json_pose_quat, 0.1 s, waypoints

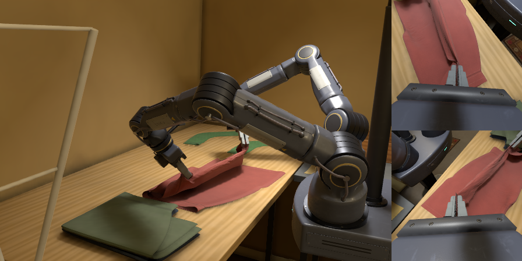R 407 -234 116, -37 64 -67, 87 50 0, 4. L 505 92 84, -40 -47 -79, -76 65 0, 4. Base. Camera 50 1183 507, 36 -91 -23, -93 -37 3
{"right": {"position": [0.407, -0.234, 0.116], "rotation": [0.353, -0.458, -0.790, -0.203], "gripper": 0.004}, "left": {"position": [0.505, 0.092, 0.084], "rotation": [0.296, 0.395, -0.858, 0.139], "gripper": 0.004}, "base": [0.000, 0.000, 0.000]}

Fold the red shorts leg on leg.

{"right": {"position": [0.404, -0.234, 0.116], "rotation": [0.355, -0.462, -0.787, -0.202], "gripper": 0.000}, "left": {"position": [0.503, 0.093, 0.084], "rotation": [0.295, 0.396, -0.859, 0.137], "gripper": 0.000}}
